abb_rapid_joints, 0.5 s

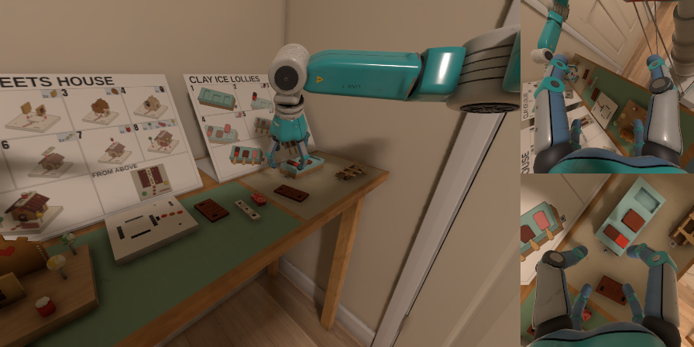R joints 50 55 -47 94 -132 92 40, 544 -376 76, 29 -28 -92, -96 -7 -28, 74, tips 0 -44 123, 43 0 123, 0 43 123, -44 0 123. L joints 41 35 -10 113 -76 94 -128, 376 117 265, -19 -82 -54, -97 25 -4, 126, tips 0 73 123, 73 0 123, 0 -73 123, -73 0 123. Torso joints 439. Base. Camera 155 -49 264, 77 -48 -43, -53 -85 0
T_ROB_R: MoveAbsJ [50.2,54.9,-47.0,94.2,-131.8,91.8,39.6], vmax, fine, tool0;
T_ROB_R: g_MoveTo 73.7;
T_ROB_R: Set_thumb [0.0,-43.7,123.3];
T_ROB_R: Set_index [43.5,0.0,122.9];
T_ROB_R: Set_middle [0.0,43.4,123.1];
T_ROB_R: Set_ring [-43.7,0.0,123.0];
T_ROB_L: MoveAbsJ [41.1,34.8,-9.7,113.5,-75.8,93.9,-128.4], vmax, fine, tool0;
T_ROB_L: g_MoveTo 126.1;
T_ROB_L: Set_thumb [0.0,72.7,123.1];
T_ROB_L: Set_index [72.8,0.0,123.1];
T_ROB_L: Set_middle [0.0,-72.8,123.1];
T_ROB_L: Set_ring [-72.8,0.0,123.1];
Set_torso [438.9];
Set_base [0.0,0.0,0.0];

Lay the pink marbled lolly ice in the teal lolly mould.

T_ROB_R: MoveAbsJ [57.6,45.2,-54.6,88.8,-125.8,105.1,81.2], vmax, fine, tool0;
T_ROB_R: g_MoveTo 74.2;
T_ROB_R: Set_thumb [0.0,-43.2,123.3];
T_ROB_R: Set_index [43.8,0.0,122.9];
T_ROB_R: Set_middle [0.0,43.7,123.1];
T_ROB_L: MoveAbsJ [41.2,34.8,-9.7,113.5,-75.7,93.9,-128.3], vmax, fine, tool0;
